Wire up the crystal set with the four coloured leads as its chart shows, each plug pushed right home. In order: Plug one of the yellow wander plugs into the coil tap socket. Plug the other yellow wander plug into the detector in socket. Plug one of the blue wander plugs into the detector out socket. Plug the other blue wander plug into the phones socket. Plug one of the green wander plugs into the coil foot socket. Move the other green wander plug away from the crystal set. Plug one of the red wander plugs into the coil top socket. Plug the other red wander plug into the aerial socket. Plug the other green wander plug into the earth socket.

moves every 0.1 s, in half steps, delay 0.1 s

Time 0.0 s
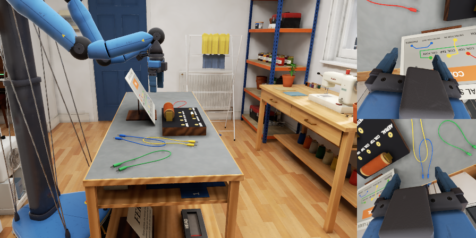C518 R476566550500600500477500403094e398519537 L460573678500600500477500403094e391539646

hold
R498500491501502498500 L504496493501502496500
R496500476501504498500 L513488483502506492500
R493498452499510496500 L526474466504510487500
R487498426500516492500 L541460449505514476500
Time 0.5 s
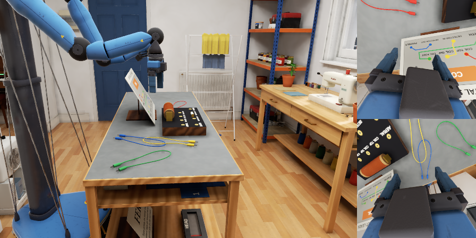C518 R475565544502600500473500404094e396521534 L463570675506600502473503404094e390539644

R483498410501518488500 L545448436505518474500
R481498405501518488500 L542440431505518474500
R482498414501516490500 L540436432505518476500
R484498429498514491500 L539434434506518479500
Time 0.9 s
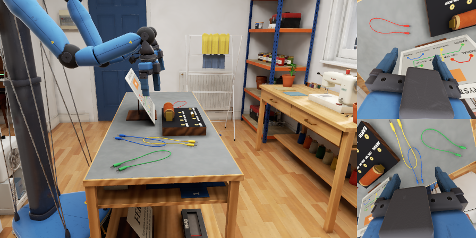C518 R471565524511599500460504408094e388528526 L472558660525597503461513409094e390540640

R489498449500512494500 L539434436506518479500
R495498467499508496500 L538434438506518479500
R497498482 L534440443505516481500
L528448450505512483500
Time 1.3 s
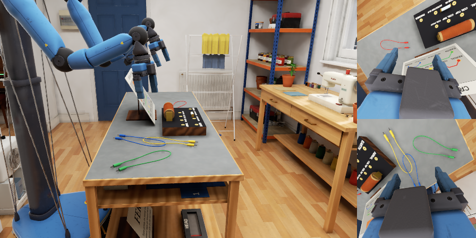C518 R469565516514599499455505411094e385530523 L480543646541591504453524415094e394538636

L521462462504508487500
L513476475503506490500
L506486487502504494500
hold
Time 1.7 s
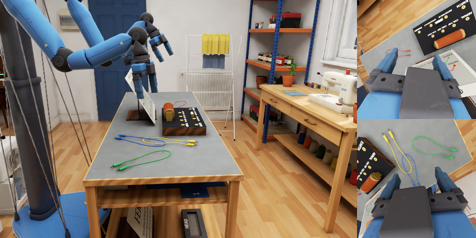C518 R469565516514599499455505411094e385530523 L484538640547588504451530418094e395538634

hold
hold
L500500500
B501497500
B502491500
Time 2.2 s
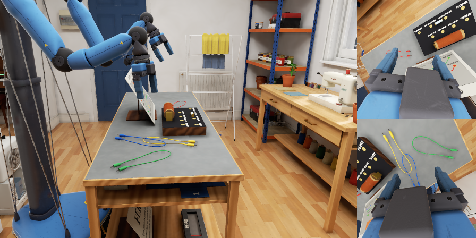C518 R469565516514599498455505411094e385530522 L484537640548588504451530418094e395538633

B504482500
B507473500
B509464500
B511456499
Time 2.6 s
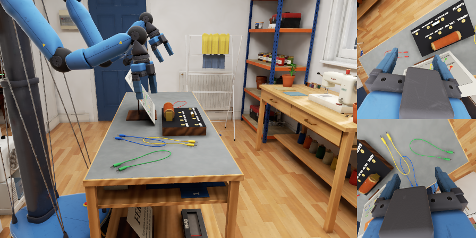C518 R469564510514599498455505411094e385530515 L484538634548588503451530418094e395538626

B512450499
L499498496500500500500 B514445500
B515440500
B515437500
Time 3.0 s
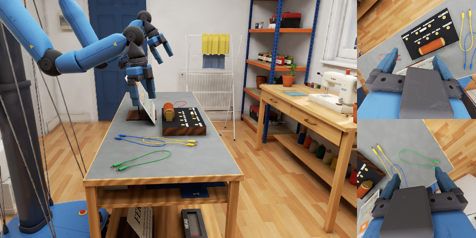C518 R469565486514599498455505411094e385530493 L484537610548588503451530418094e396538604

B515436500
B516434499
B516435499
L501500498 B516437500
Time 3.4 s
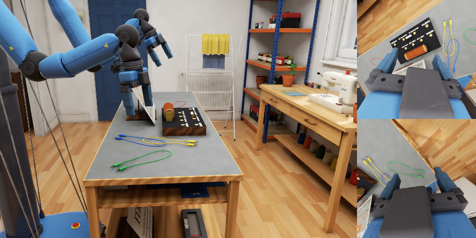C518 R469565453514599498455505411094e385530456 L484537576548588503450530418094e396538567

B515441500
B513445500
B512450500
B511457500
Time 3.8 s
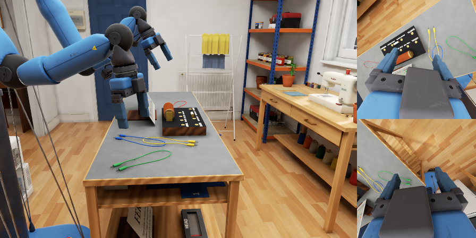C518 R469565426514599499455505411094e385530430 L484537549548588503450530419094e396538541

B509465499
B506473499
B504482500
B502491500
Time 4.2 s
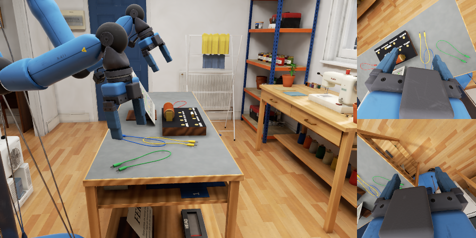C518 R469565410514599499455506411094e385530417 L484537533548588504450530419094e396538528

hold
hold
hold
hold
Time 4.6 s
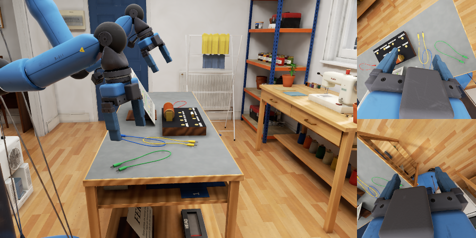C518 R469564410514599498455505411094e385530417 L484537534548588503450530419094e396538528

hold
hold
hold
hold
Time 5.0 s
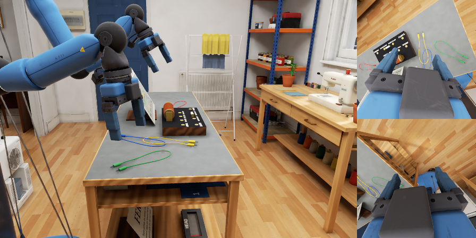C518 R469565409514599499455505411094e385530417 L484537533548588503450530419094e396538528

hold
R499500502
R500506500e500506500 L500506500e500506500
R499516498e500516500 L499516498e500516500
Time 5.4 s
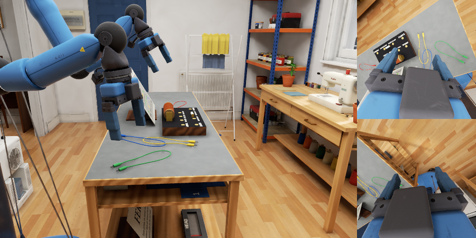C518 R469565410514599498455505411094e385530417 L484537534548588503450530419094e396538528

R499526498e500528500 L499526498e500528500
R500534500e500536500 L500534500e502536501
R499542502e500540500 L502542501e498542499
R501550502e498542499 L499550502e494544500
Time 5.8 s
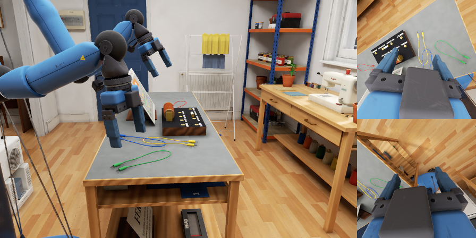C518 R469572410514599499455505411094e384538417 L484544533548588503450530419094e396546528

R500550500e498542499 L499550502e494544500
R498542499e498542499 L500542500e498542499
R500538500e500540500 L499538498e500540500
R500540500e500540500 L498540499e500540500
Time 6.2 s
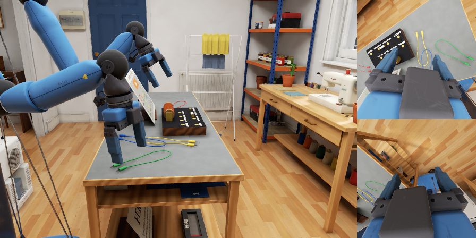C518 R469582410514599498455505411094e384547417 L484555533548588503450530419094e395555528

R500538500e500540500 L500538500e500540500
R500538500e500540500 L500538500e500540500
R500538500e500540500 L500538500e500540500
R500540500e500540500 L500540500e500540500
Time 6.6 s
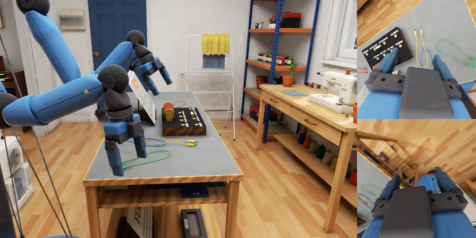C518 R469590410514599498455505411094e384554417 L484563533548588503450530419094e395562528

R498540499e500540500 L498540499e500540500
R498538499e500540500 L498538499e500540500
R500536500e500540500 L500536500e502540501
R500540500e500540500 L500540500e500540500
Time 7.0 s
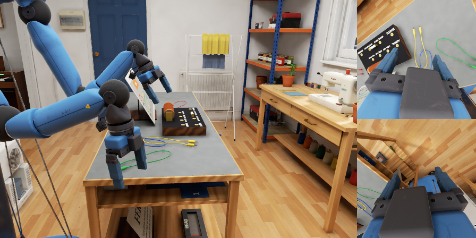C518 R469599410514599498455505411094e384563417 L484572533548588503450530419094e395571528

R500540500e500540500 L500540500e500540500
R500538500e500540500 L500538500e500540500
R500538500e500540500 L500538500e500540500
R500538500e500540500 L500538500e500540500
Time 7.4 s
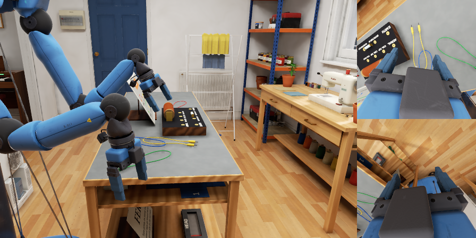C518 R469609410514599498455505411094e384574417 L484582533548588503450530419094e395582528

R500536500e500540500 L498536501e502540501
R500530500e502540501 L498530501e506538502
R500522500e502532501 L500522500e508530500
R500512500e502516501 L500512500e504516499
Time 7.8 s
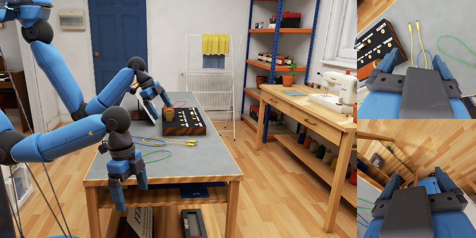C518 R469616410514599498455505411094e385581417 L484589533548588503450530419094e395589528

hold
hold
hold
hold
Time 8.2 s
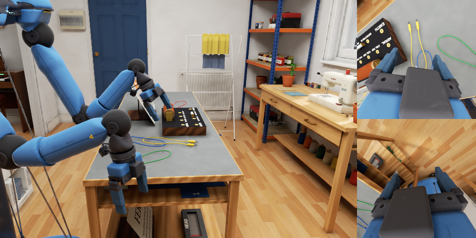C518 R469617410514599498455505411094e385583417 L484590533548588503450530419094e396591528

hold
L506502500492490498500
L510506501483476495500
L518510503471458494500
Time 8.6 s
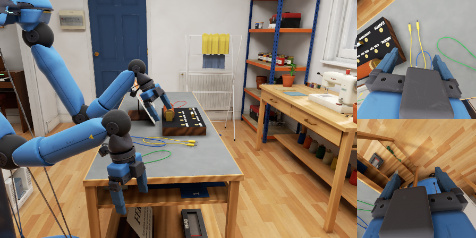C518 R469617410514599498455505411094e385583417 L485591533549587502458525413094e396591528

L524512505458442493460
L528512504453436491460
L528516504450436492460
L528516506450436494500
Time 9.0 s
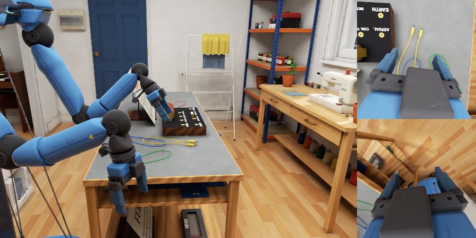C518 R469617410514599498455505411094e385583417 L491593534553585497497498400094e395591529

L528514506450436494500
L526514505447436496460
L526516505445436495468
L528514506445436497500
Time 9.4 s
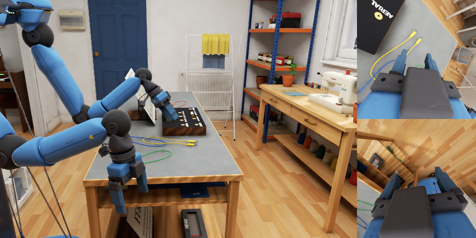C518 R469617410514599498455505411094e385583417 L498597535560580491548456424035e395591531

L528514506445438497500
L528514506445440497500
L526516505444440499500
L526514505442440498500
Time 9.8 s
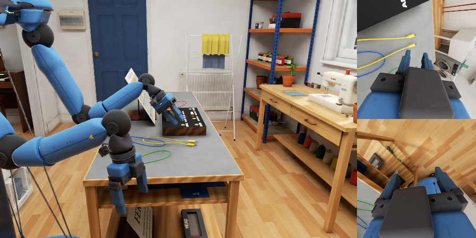C518 R469617410514599498455505411094e385583417 L504601536565575487572434478032e394591532

L528512506442440498500
L526512503440442500500
L526512503440444500500
L524512505440444500500
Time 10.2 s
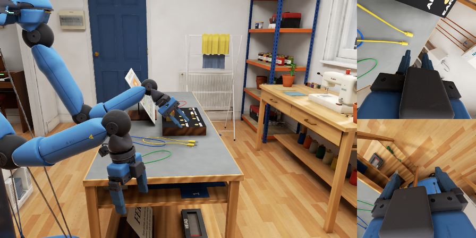C518 R469617410514599498455505411094e385583417 L509603537571569485570436534032e394591532

L523512506438446499500
L521512506435446501500
L521512506435448501500
L519514505440452500500
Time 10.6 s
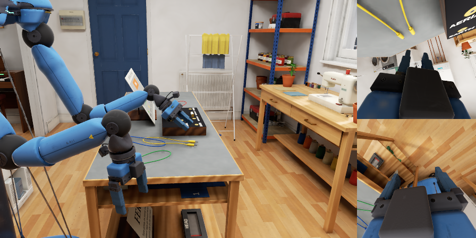C518 R469617410514599498455505411094e385583417 L515607538577562484541471587032e394591533

L515516504446460500500
L510520503463472500500
L504522501481484501500
L500516500492494500500
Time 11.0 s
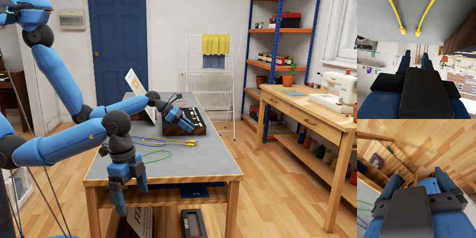C518 R469617410514599498455505411094e385583417 L518611539580558484520499598032e393591533

L500510500
hold
hold
hold
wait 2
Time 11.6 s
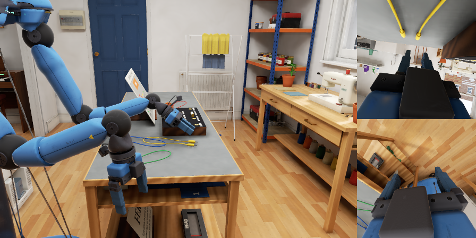C518 R469617410514599498455505411094e385583417 L518612539580557484519500598032e393592533

hold
L501514498
L501530496
L499542496
L499544498
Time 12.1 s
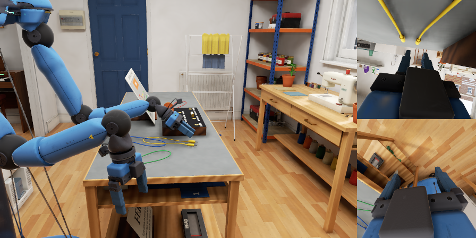C518 R469617410514599498455505411094e385583417 L518617538580557484519500598032e393592532

L501534498
L500520500
L500510500
hold
